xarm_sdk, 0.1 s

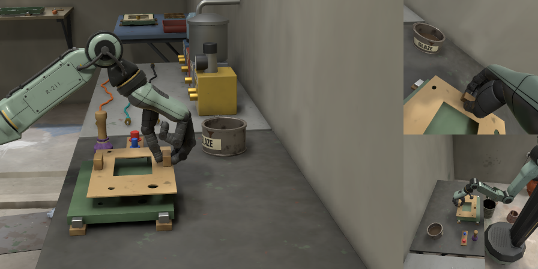R 620 106 84, -3 -1 -100, 100 3 -3, 12, tips 20 40 148, 31 71 150, 8 72 149, -14 52 67. Camera 645 -1110 517, 4 95 -31, 100 -4 -2
arm.set_servo_cartesian([619.6, 106.5, 83.9, -178.3, 0.3, 91.8])
arm.set_gripper_position(90)
arm.move_thumb(19.6, 39.8, 148.3)
arm.move_index(30.9, 70.7, 149.8)
arm.move_middle(7.7, 71.5, 149.1)
arm.move_ring(-14.2, 51.9, 67.2)

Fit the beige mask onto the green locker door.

arm.set_servo_cartesian([600.4, 106.7, 81.9, -177.7, 0.4, 91.8])
arm.set_gripper_position(2)
arm.move_thumb(22.7, 65.2, 138.7)
arm.move_index(28.8, 58.0, 144.9)
arm.move_middle(7.1, 61.0, 144.5)
arm.move_ring(-14.3, 52.0, 67.2)
